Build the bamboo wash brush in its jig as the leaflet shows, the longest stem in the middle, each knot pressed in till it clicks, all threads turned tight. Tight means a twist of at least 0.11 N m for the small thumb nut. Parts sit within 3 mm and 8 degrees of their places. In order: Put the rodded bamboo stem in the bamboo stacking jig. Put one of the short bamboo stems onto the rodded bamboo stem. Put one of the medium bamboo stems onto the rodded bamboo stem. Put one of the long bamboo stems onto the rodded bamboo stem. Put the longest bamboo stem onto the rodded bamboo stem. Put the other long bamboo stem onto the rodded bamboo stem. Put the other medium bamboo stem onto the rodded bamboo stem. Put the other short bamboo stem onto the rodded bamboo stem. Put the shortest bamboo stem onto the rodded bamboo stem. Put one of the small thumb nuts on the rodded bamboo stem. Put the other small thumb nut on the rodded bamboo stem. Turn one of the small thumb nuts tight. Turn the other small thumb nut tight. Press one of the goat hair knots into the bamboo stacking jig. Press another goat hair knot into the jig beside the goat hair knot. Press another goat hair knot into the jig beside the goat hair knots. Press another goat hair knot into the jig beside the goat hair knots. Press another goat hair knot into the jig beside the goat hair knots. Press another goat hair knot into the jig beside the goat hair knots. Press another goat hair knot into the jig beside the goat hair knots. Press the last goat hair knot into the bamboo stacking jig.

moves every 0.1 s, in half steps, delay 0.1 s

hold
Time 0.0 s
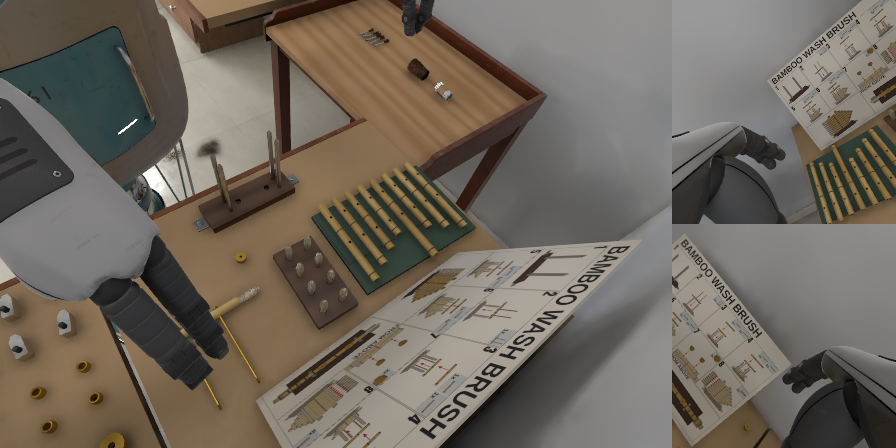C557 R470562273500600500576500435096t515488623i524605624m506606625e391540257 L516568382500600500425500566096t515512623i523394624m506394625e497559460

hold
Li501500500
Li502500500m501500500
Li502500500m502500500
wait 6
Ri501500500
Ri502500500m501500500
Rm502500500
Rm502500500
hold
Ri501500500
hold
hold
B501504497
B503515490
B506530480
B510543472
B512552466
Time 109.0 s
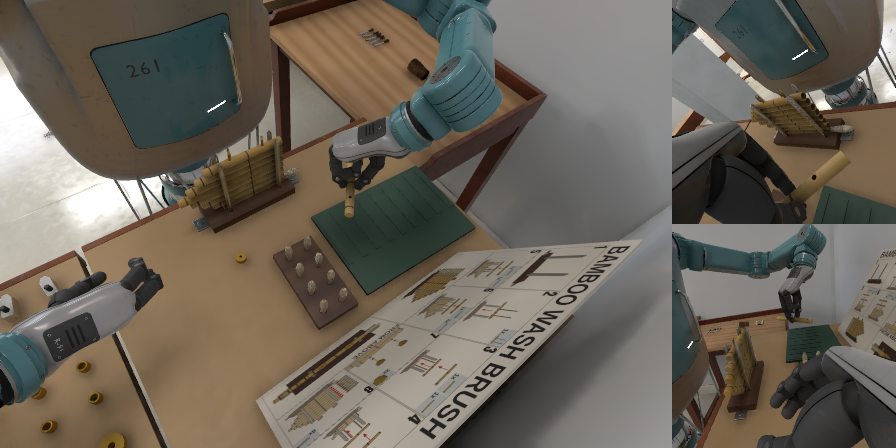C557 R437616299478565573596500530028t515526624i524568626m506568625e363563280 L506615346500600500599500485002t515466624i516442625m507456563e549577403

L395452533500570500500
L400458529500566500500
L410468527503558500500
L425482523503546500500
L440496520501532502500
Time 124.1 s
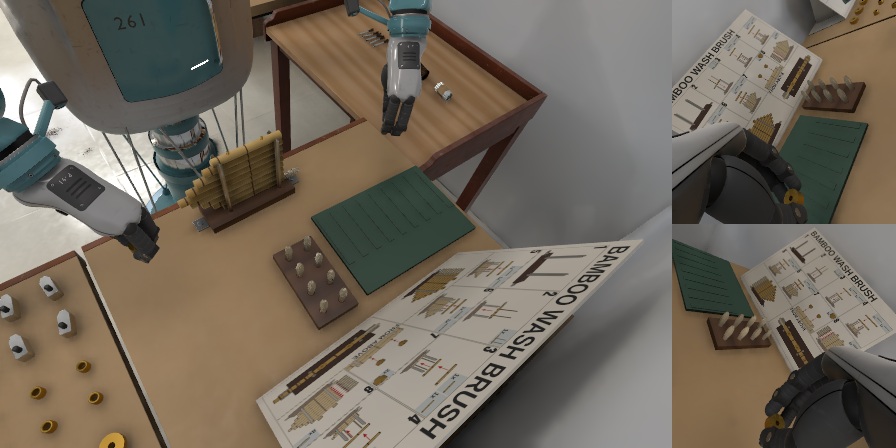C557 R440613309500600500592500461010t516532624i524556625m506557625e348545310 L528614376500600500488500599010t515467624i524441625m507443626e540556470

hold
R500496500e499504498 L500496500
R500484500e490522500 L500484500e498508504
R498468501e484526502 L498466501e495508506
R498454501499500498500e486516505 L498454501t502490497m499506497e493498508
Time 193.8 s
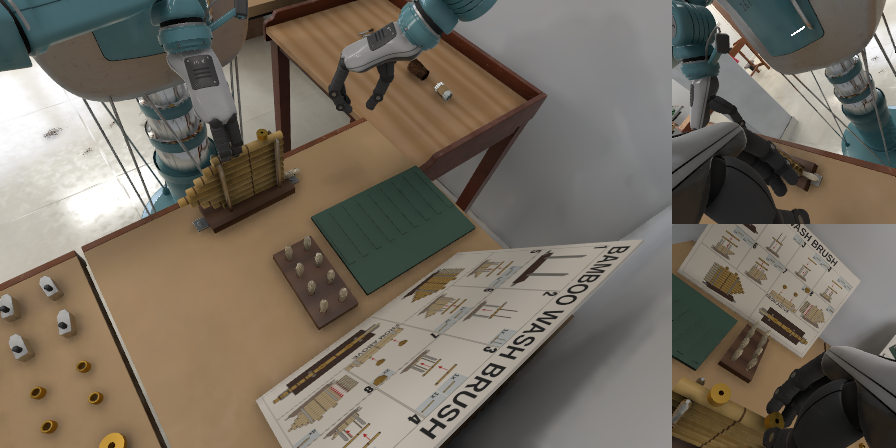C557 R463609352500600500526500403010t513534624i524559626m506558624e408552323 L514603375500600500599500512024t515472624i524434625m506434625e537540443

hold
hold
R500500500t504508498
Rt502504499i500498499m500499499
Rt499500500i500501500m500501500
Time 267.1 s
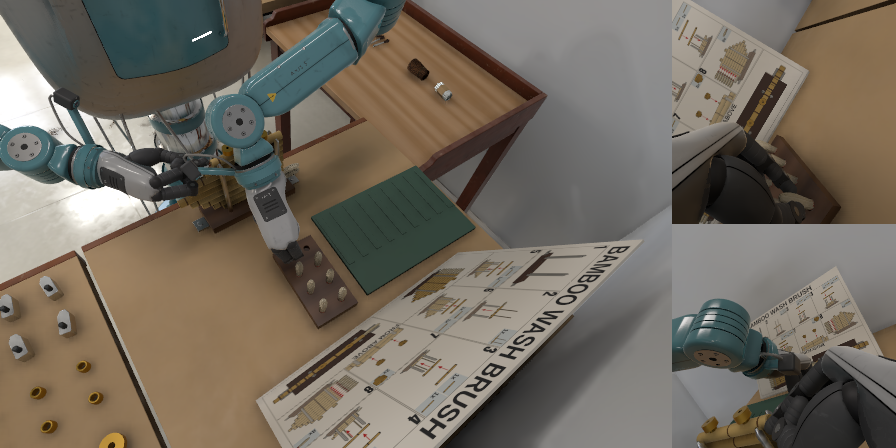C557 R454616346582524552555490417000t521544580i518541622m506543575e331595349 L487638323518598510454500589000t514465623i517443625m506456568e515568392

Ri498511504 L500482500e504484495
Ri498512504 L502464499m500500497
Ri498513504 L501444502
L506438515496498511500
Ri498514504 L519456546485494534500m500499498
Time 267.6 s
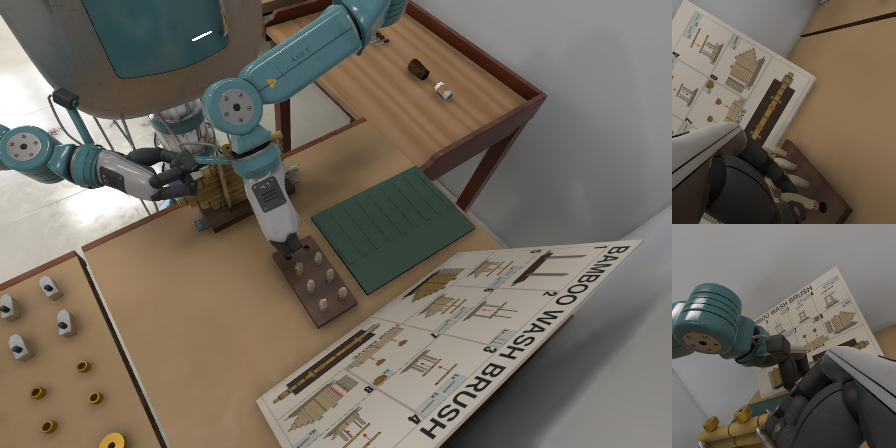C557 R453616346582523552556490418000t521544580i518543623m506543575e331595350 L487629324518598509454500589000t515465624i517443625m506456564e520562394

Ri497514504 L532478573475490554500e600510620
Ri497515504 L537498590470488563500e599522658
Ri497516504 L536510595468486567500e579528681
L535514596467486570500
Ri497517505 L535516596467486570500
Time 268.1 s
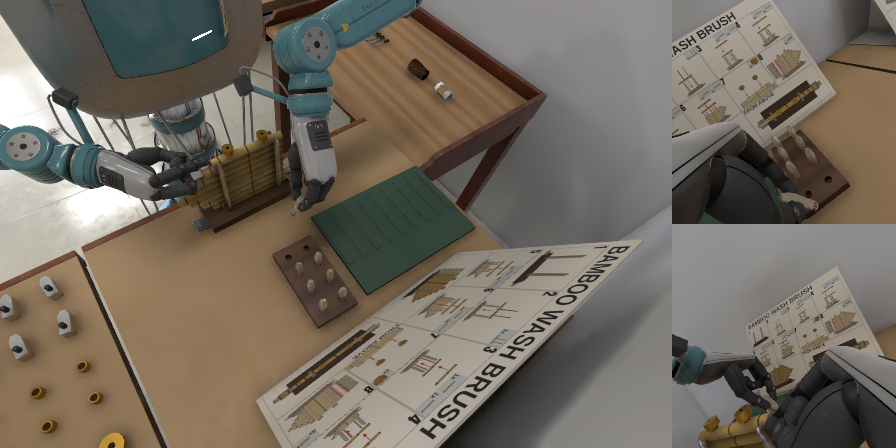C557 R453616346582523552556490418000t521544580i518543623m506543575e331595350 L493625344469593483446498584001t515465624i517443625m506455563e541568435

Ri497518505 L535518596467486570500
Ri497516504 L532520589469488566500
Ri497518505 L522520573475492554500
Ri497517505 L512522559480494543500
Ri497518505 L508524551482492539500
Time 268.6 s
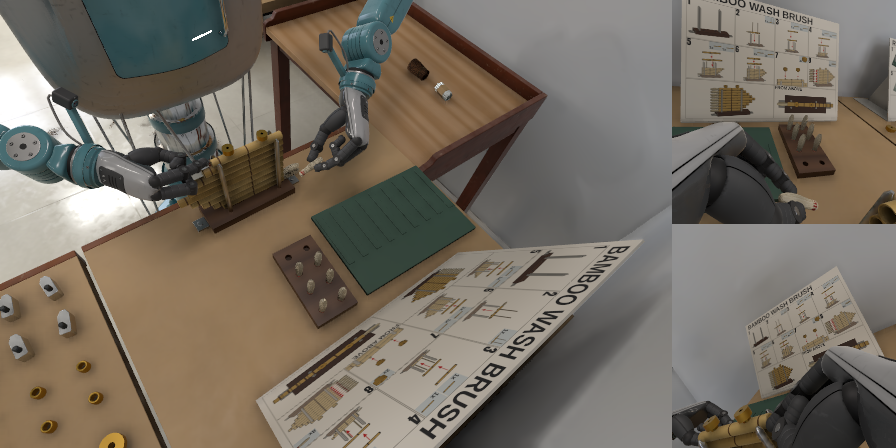C557 R453616346582523552556490418000t521544580i518544623m506543575e331595350 L498628366428552455441488580001t515465624i517443625m506455563e536571471

Ri497517505 L498536547481492542500
R503500500501500502500 L482552546480492543500
Ri500497499 L469546528484492535500t504484495
Ri502490498 L463526500492494519500
Ri502488497 L469510486
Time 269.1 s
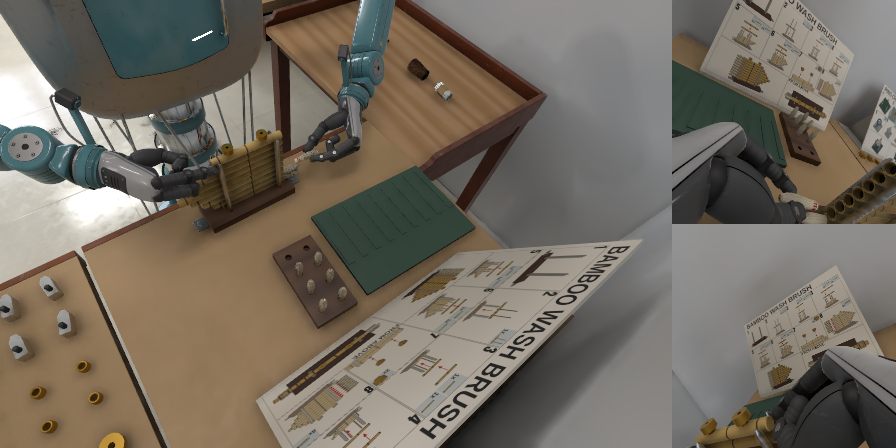C557 R454616346582524552555491417000t521544580i515559627m506543575e331595348 L494635375420522444441482579001t515465624i517443625m506455563e522585480

hold
Ri501493498
Ri500496499
Ri501496499
Ri501495498 L499500498498500501500t504476490i504522490
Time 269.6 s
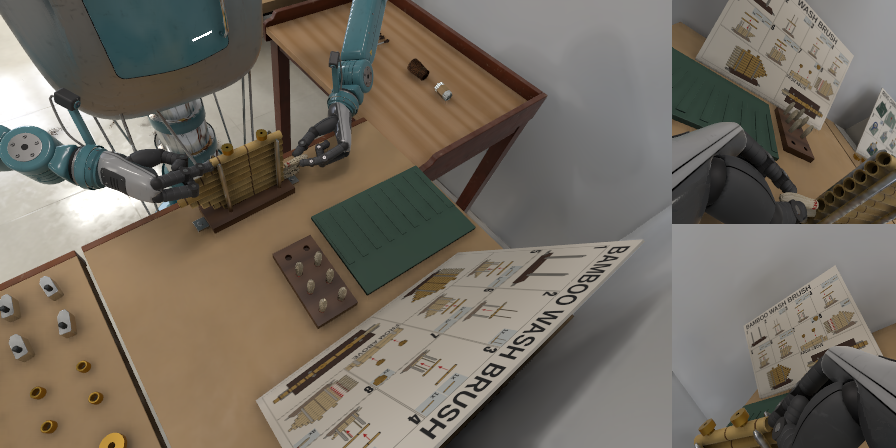C557 R454616345582524552555491417000t521544580i517550625m506543575e331595348 L491636373420521444440482578001t516465624i517443625m506455563e521587480

Ri501495498 L496500498497498500500t504474489i504524489
Ri501494498 L495500496497498500500i505525488
L494500495
L492500493
Ri501493498 L488500491
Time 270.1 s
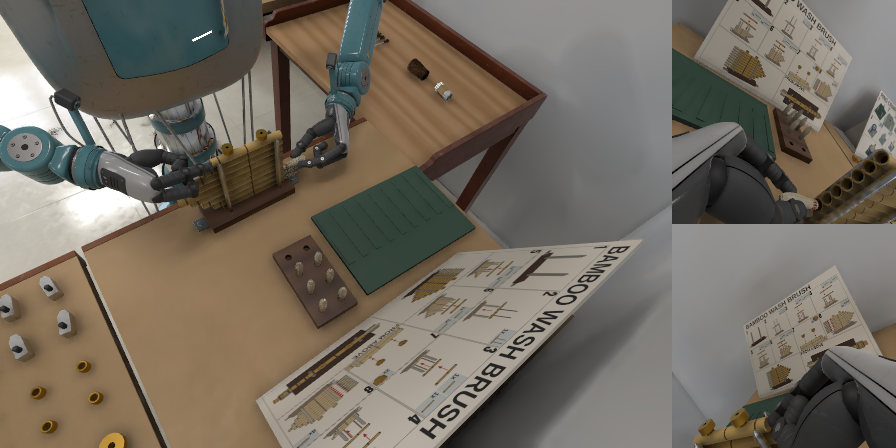C557 R454616345582524552555491417000t521544580i517550625m506543575e331595348 L490636372420520443440483578000t516464624i516443625m506455563e520588479

L490498493
Ri501493498
Ri501494498 L498500501
hold
Ri501493497
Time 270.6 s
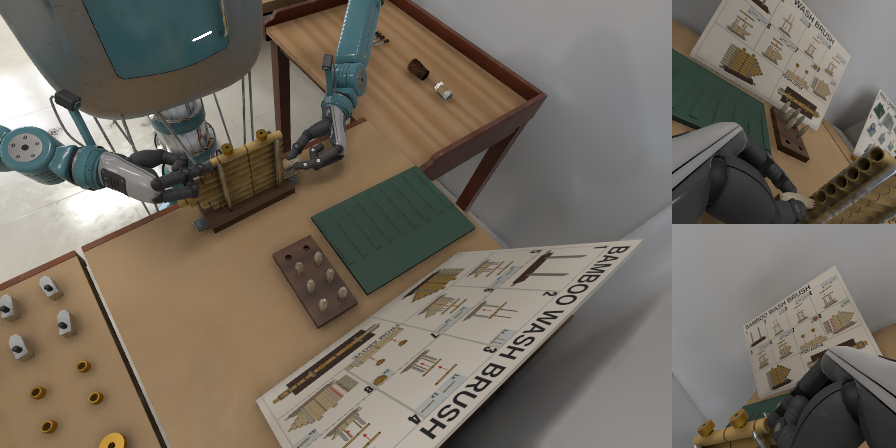C557 R454616345582524552555491417000t521544580i517549625m506543575e332595348 L488636371420520443440483578000t516464624i516443625m506455563e519589479

L499500498t504471487i505528486
L495500496t504471486
Ri501494498 L491500494i505528485
R499500506i501495498 L487500492i505529485
Ri501494498 L486500491
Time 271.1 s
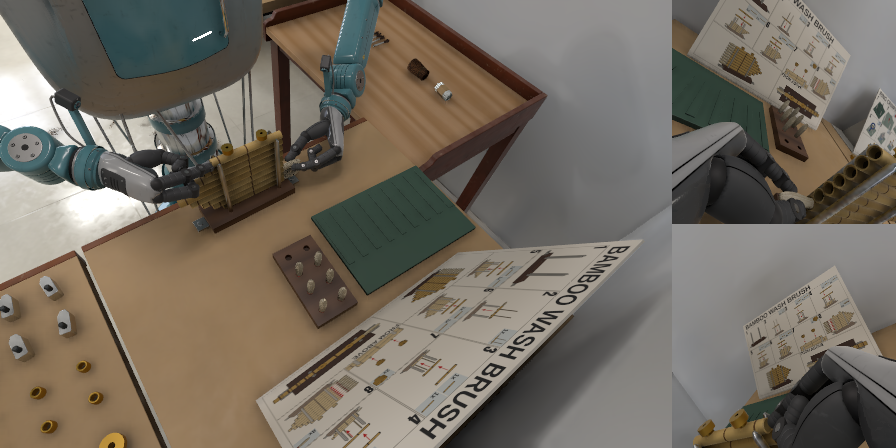C557 R454616345582524552555491417000t521544580i517549625m506543575e332595348 L487636370421520443440483578000t516464623i517443625m506455563e518590478

R502500506i501491497 L483498490
Ri501493498 L483498490
Ri501492497
L489498496
R498500507i501492497 L496498501
R496500505 L502500506
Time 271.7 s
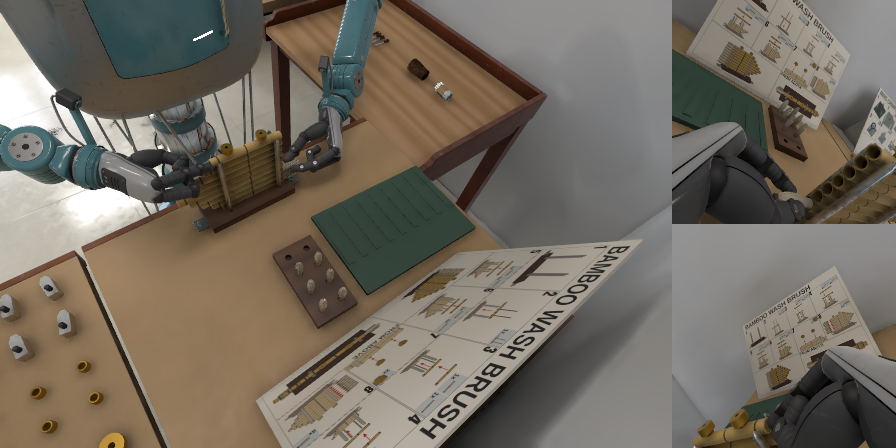C557 R455616345582524551555491417000t521544580i517548625m506543575e332595348 L487636369421520443440483578000t515464623i516443625m506455562e518590478

L507500510
L509500508t503471487
hold
L506502505
hold
Lt503473488i506528486
Ri502491496 Lt501486495i502514494
Lt500501500i501500500
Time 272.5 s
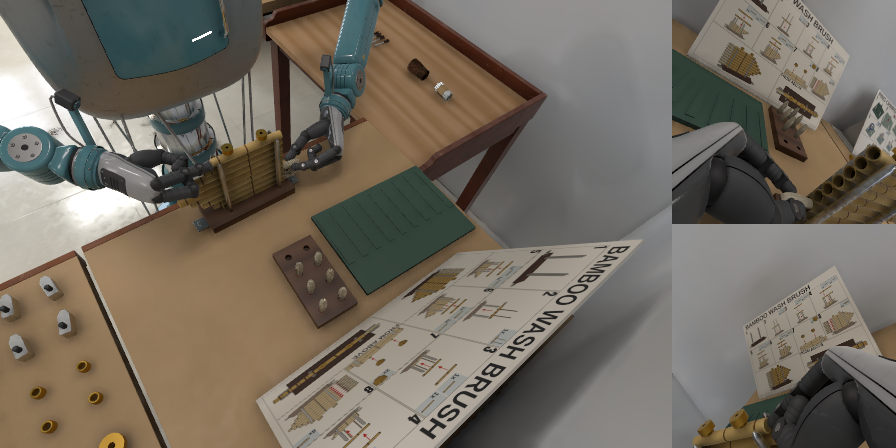C557 R454616345582524552555491417000t521544580i517549625m506543575e332595348 L488636370420520443440483578000t515464624i516443625m506455562e519590479

Ri502490496 Li500499500
Lt500501500i500499500
Lt500501500i500498500
Ri501489496 Lt500503500i500497500
Lt500506500i499494500m500500502
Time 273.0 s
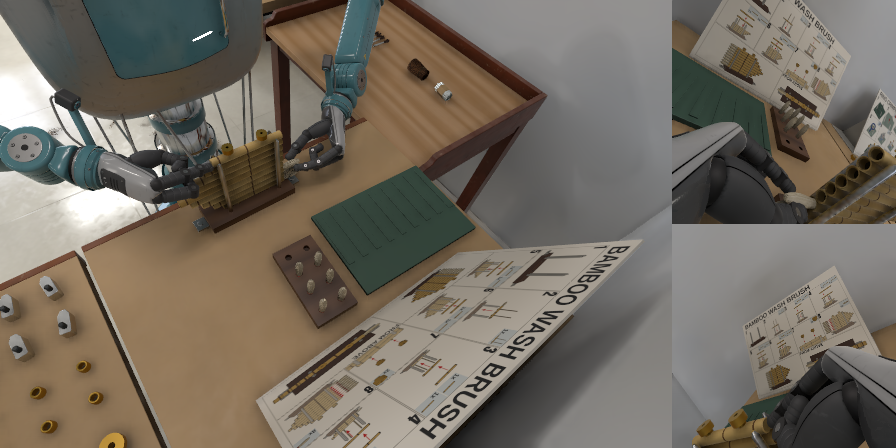C557 R454616345582524552555491417000t521544580i517549625m506543575e331595348 L488636371420520443440483578005t515467624i516439625m506455562e519589479

Lt500504500m500501507
Li499497500m500501505
Lm500501507
L512496509m500500505
Ri502489496 L533490520502500499500m500500505
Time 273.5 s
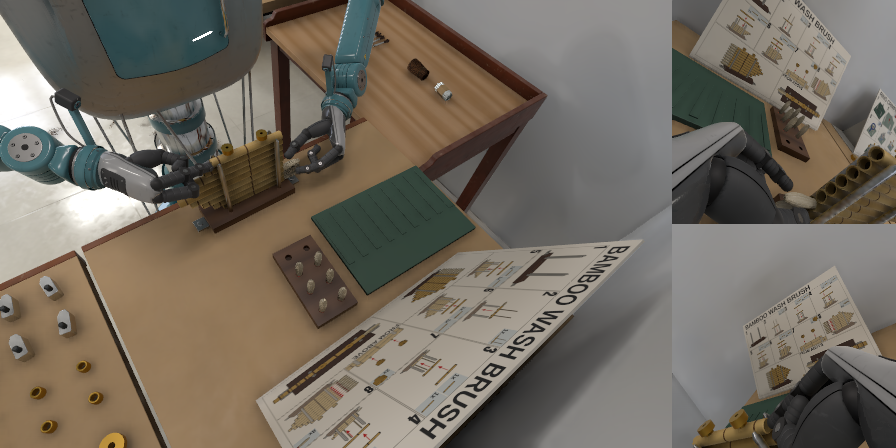C557 R454616345582524552555491417000t521544580i517548625m506543575e332595348 L489636371420520443440483578011t515471624i515434625m507457571e520589479

L542482509508504487500
L536472478514508469500
Ri502490496 L528468457519508458500
Ri501491496 L521470452519506458500
Ri501490496 L518472451520506460500
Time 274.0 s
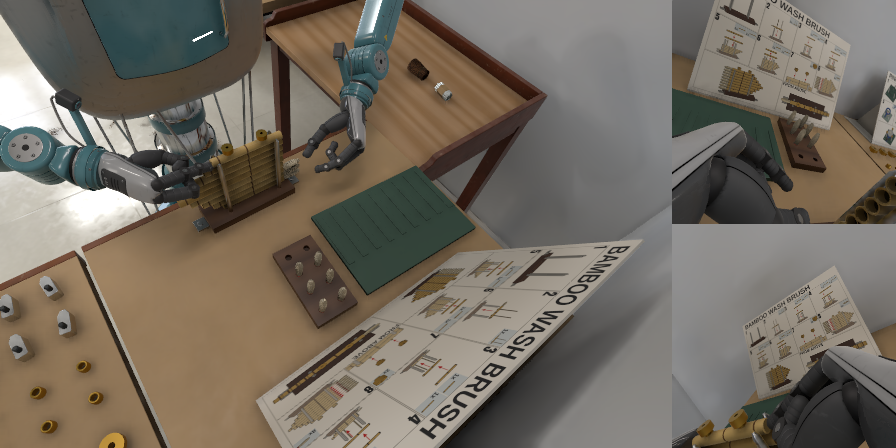C557 R455616345582524552555491417000t521544580i517547624m506543575e332595348 L498631366427547451440489579011t515471624i515434625m507457574e533576472

L516472451520508460500e546452428
L516472441522510453500e533466420
Ri501492497 L507474420530512440500e525478384
L500476400536514428500
L492486389540516423500
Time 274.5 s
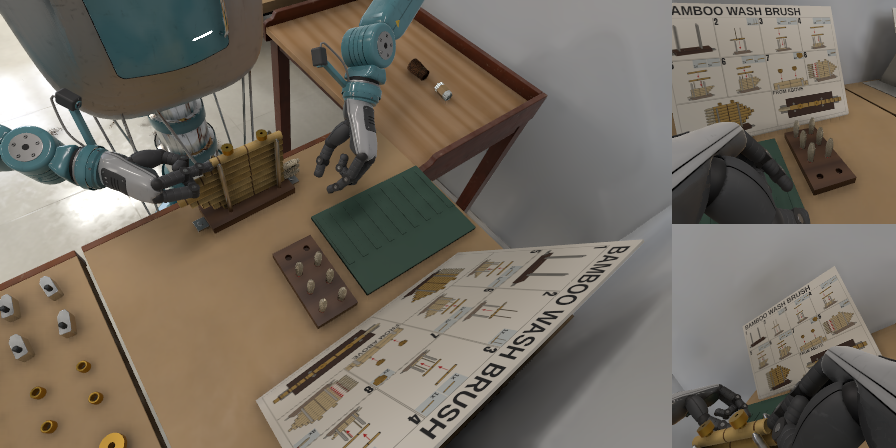C557 R454616345582524551555491417000t521544580i517548625m506543575e332595348 L503626347456586474444496583011t515471624i515434625m507457574e542567444

L483496388540516423500
L477504392536514425500
L475506406531510434500e412476336
L481504432521508452500
L489502458511504472500
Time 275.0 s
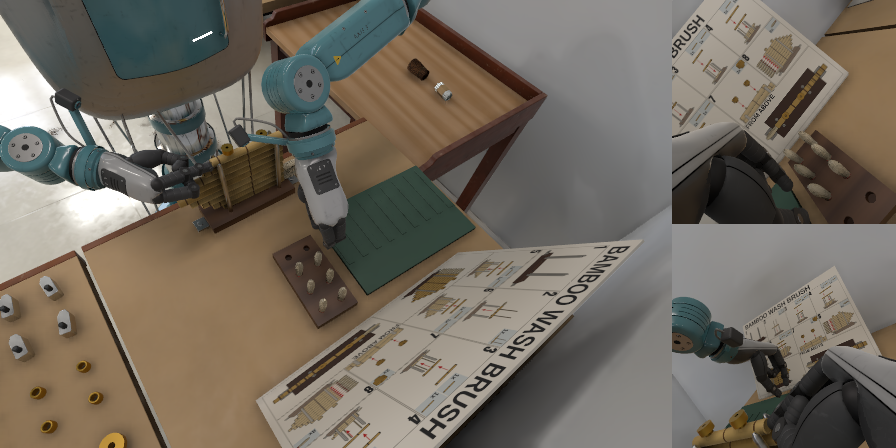C557 R454616345582524552555491417000t521544580i517548625m506543575e332595348 L500627323513599507454499589011t515471624i515434625m507457574e526562399

L494502482505502486500
hold
hold
hold
hold
L500524503
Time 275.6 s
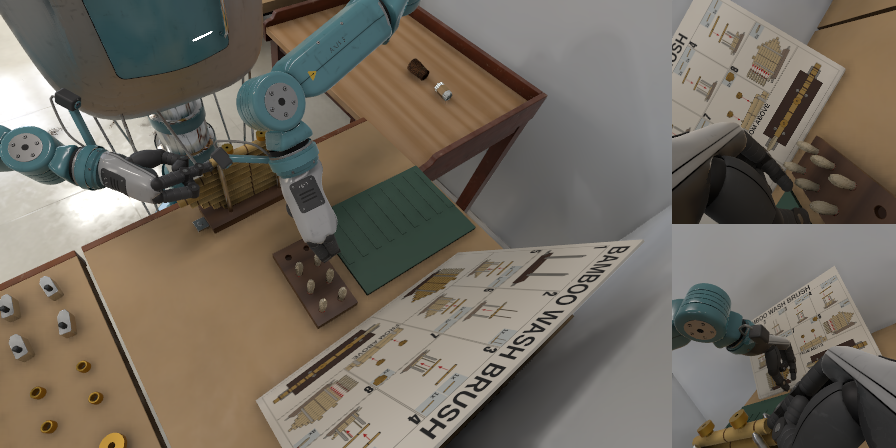C557 R454616345582524552555491417000t521544580i517548625m506543575e332595348 L500628321519598510455500589011t515471624i515434625m507457574e522562396

L498546504
L500550503
L498540501
L498524501
L498508501
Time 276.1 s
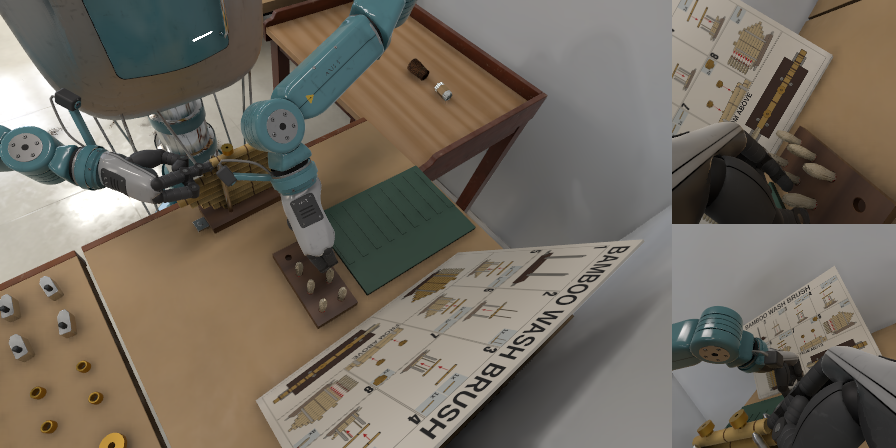C557 R454616345582524552555491417000t521544580i517548625m506543575e332595348 L500638321519598510455500589011t515471624i515434625m507457574e520568396

hold
Lt500498500i500503500
Lt500496500i501505500
Li501505500
Lt500497500i501506500
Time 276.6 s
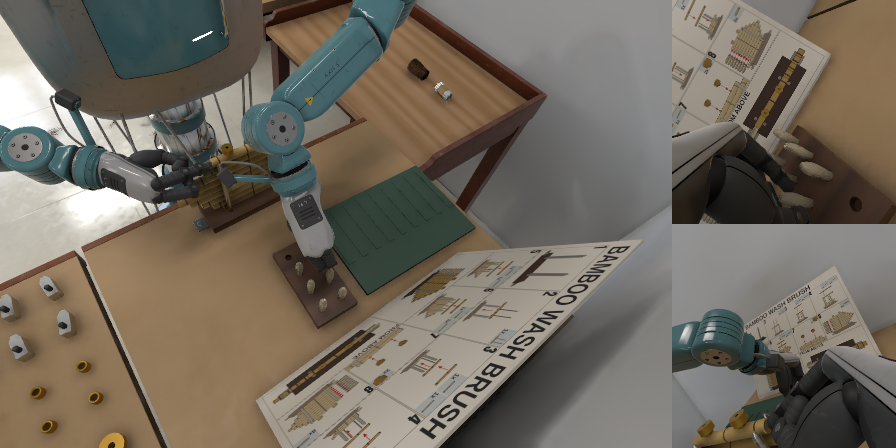C557 R454616345582524552555491417000t521544580i517548625m506543575e332595348 L500638321519598510455500589006t515468624i516439626m507457574e520568396

Lt500497500i500505500
Ri501492496 Lt499497500i500505500
Lt500499500i500503499
Ri501493497 Lt501493498i502509497m500500499
Ri501492496 Lt502486495i503515494m500500497
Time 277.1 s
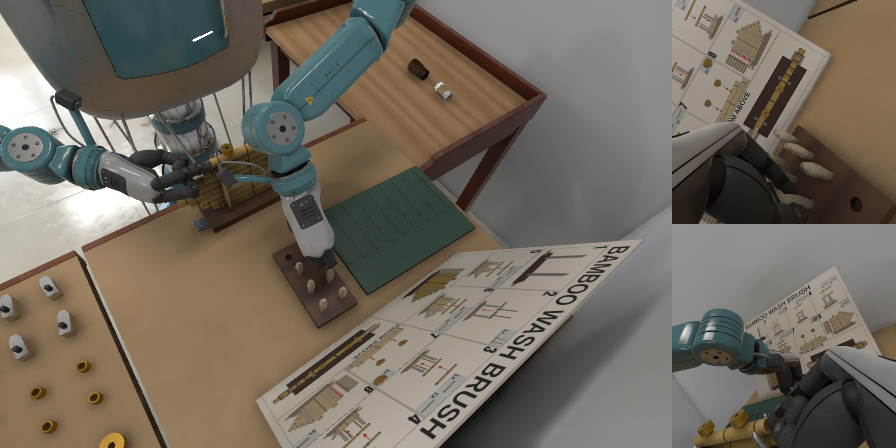C557 R455616345582524552555491417000t521544580i517547624m506543575e332595348 L500638321519598510455500589002t515467624i516443626m507457574e520568396

Lt502484494i503516493
Lt501483494i502517493m500500497
Lt502484495m500500497
Li503516494m500500497
Ri501493497 Lm500500497
